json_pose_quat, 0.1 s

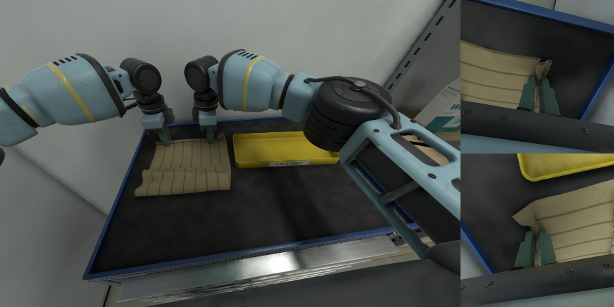R 604 3 13, 0 1 -100, -100 3 0, 10. L 609 150 13, 1 0 -100, 100 -2 1, 9. Base. Camera 191 -11 356, 69 -9 -72, -13 -99 0
{"right": {"position": [0.604, 0.003, 0.013], "rotation": [0.002, -0.698, 0.716, 0.003], "gripper": 0.010}, "left": {"position": [0.609, 0.150, 0.013], "rotation": [0.005, 0.714, 0.700, 0.002], "gripper": 0.009}, "base": [0.000, 0.000, 0.000]}

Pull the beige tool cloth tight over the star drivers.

{"right": {"position": [0.601, 0.003, 0.008], "rotation": [0.000, -0.698, 0.716, 0.006], "gripper": 0.005}, "left": {"position": [0.607, 0.150, 0.008], "rotation": [0.002, 0.714, 0.700, 0.000], "gripper": 0.008}}
